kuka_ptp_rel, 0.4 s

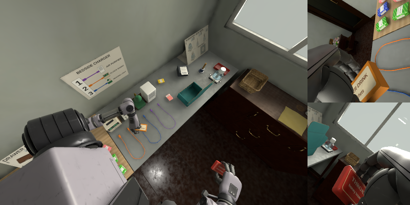R joints -25 12 134 16 -45 -4, 409 -266 358, 43 9 -90, 88 19 44, 50, tips 15 14 124, 23 79 126, 5 79 126, -12 43 56, -28 40 51. L joints -28 26 118 68 -94 -131, 198 239 196, 25 -33 -91, 72 69 -5, 50, tips 15 -13 124, 23 -78 125, 5 -79 125, -12 -43 56, -28 -40 51. Torso joints 742. Base. Camera 197 46 1011, 26 31 -91, 77 -64 0

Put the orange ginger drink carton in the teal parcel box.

R: PTP_REL {A1 -0.06, A2 0.10, A3 0.02, A4 -0.01, A5 0.05, A6 0.09}
R: GRIP(34.6)
L: PTP_REL {A1 -0.03, A2 -0.07, A3 0.01, A4 -0.05, A5 -0.02, A6 -0.01}
L: GRIP(35.5)
SET_base({forward 47.4, left 41.2, turn_left -5.15})
